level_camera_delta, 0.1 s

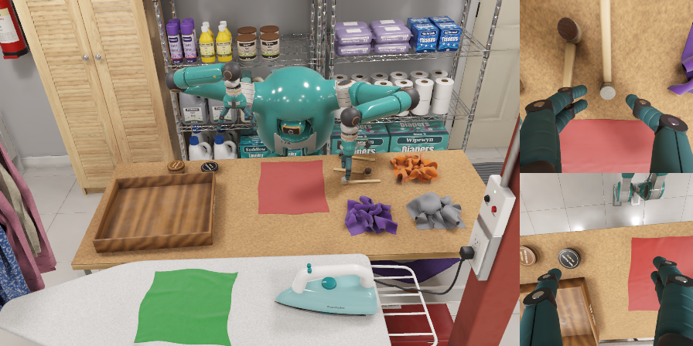R -141 909 1604, 0 100 0, 100 0 -4, 126, tips 0 -75 146, 12 74 147, -12 74 147. L 282 1039 1446, 0 100 0, -9 0 -100, 55, tips 0 37 146, 12 -35 146, -12 -35 146. Base. Camera 1102, -3 58 81, 100 5 0

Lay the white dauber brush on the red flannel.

R500500500 L494502497500491500501t500500501i500500500m500500500 B500500500
